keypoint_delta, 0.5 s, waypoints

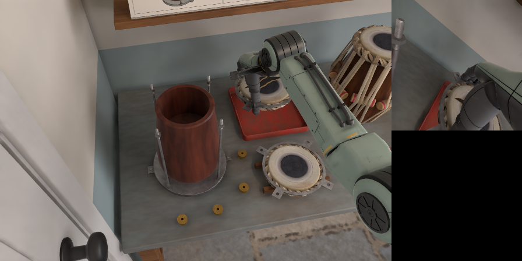R 133 636 629, 2 100 0, -15 0 99, 115, tips 21 -18 144, 26 126 145, 6 136 143, -16 141 136. Base. Camera 795, -2 79 61, 100 3 0

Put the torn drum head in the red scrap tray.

R531589541499502510500497501t497546506i500477504m500482503r501492503 B500500500
